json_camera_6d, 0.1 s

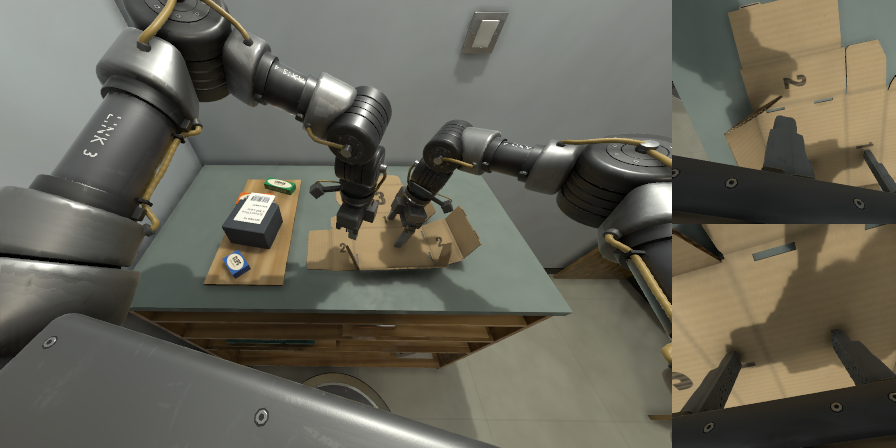R 176 16 668, -22 64 73, 2 76 -65, 96. L 43 24 556, 0 64 77, 39 -71 58, 0. Base. Head 14 49. Camera 532, 0 -65 -76
{"right": {"position": [0.176, 0.016, 0.668], "rotation": [0.975, 0.128, 0.181, 0.023, 0.756, -0.654], "gripper": 0.096}, "left": {"position": [0.043, 0.024, 0.556], "rotation": [-0.922, -0.297, 0.247, 0.387, -0.713, 0.585], "gripper": 0.000}, "base": [0.000, 0.000, 0.000], "head": [0.248, 0.859]}

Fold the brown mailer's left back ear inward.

{"right": {"position": [0.176, 0.024, 0.677], "rotation": [0.975, 0.129, 0.182, 0.023, 0.753, -0.658], "gripper": 0.096}, "left": {"position": [0.026, 0.012, 0.573], "rotation": [-0.841, -0.413, 0.349, 0.541, -0.653, 0.531], "gripper": 0.000}, "base": [0.000, 0.000, 0.000], "head": [0.246, 0.859]}
